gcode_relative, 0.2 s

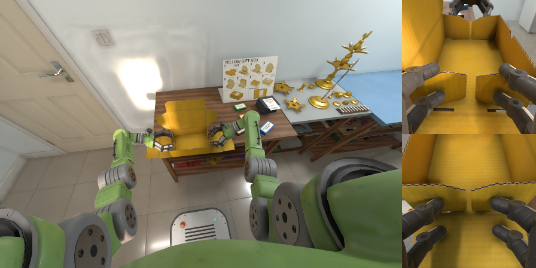R 538 -145 818, 2 77 -64, 100 -3 0, 52, tips 18 -35 147, 18 32 146, -18 36 146, -18 -36 146. L 550 107 838, -3 -95 -32, -100 3 -1, 66, tips 19 41 147, 18 -41 147, -18 -36 146, -18 38 146. Base. Head -8 55. Camera 102 -12 1516, 57 -8 -82, -14 -99 0

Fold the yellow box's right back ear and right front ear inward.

T1 G91 G1 X0.0 Y0.0 Z0.0 A0.0 B0.0 C0.0 S58.3
T2 G91 G1 X-1.0 Y-2.3 Z-0.7 A-2.3 B0.0 C-0.1 S63.0
